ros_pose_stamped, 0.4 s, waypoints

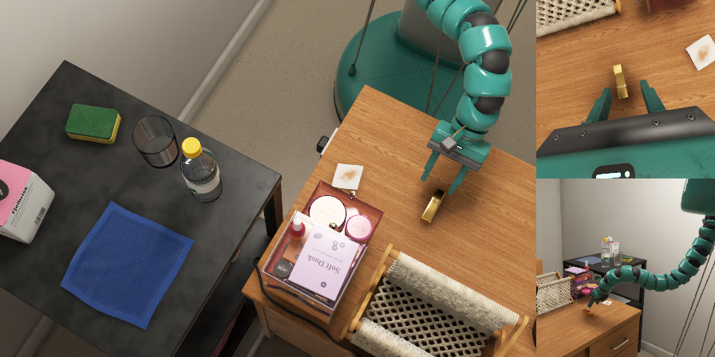R 598 206 75, 56 0 -83, 0 -100 0, 50. Camera 1155 178 1367, -28 -21 -94, -50 86 -4
pose: {position: {x: 0.5979, y: 0.2061, z: 0.0753}, orientation: {x: -0.956, y: 0.002, z: -0.294, w: 0.001}}
gripper: {position: 0.0501}

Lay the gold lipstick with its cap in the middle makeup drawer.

pose: {position: {x: 0.5986, y: 0.2231, z: 0.0643}, orientation: {x: -0.959, y: 0.001, z: -0.284, w: 0.001}}
